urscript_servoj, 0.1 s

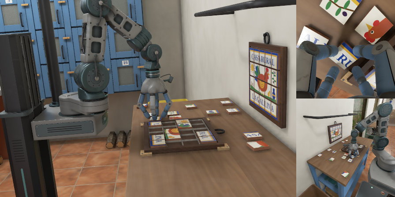R joints 54 -79 3 137 0 40 125, 392 -23 853, 0 -1 -100, -16 -99 1, 46, tips 0 -33 158, 33 0 158, 0 32 157, -33 0 157. Torso joints 539. Base. Camera 354 -1337 1224, 1 97 -22, 100 -3 -8
servoj([0.9368, -1.3851, 0.0489, 2.3972, 0.0041, 0.7017, 2.1754])
rq_move(182)
set_thumb([0.000, -0.033, 0.158])
set_index([0.033, 0.000, 0.158])
set_middle([0.000, 0.032, 0.157])
set_ring([-0.033, 0.000, 0.157])
set_torso([0.539])
set_base([0.000, 0.000, 0.0000])

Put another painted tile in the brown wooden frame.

servoj([0.9285, -1.3830, 0.0694, 2.4008, -0.0021, 0.6748, 2.1857])
rq_move(181)
set_thumb([0.000, -0.032, 0.158])
set_ring([-0.033, 0.000, 0.158])
set_base([0.000, 0.000, -0.0003])
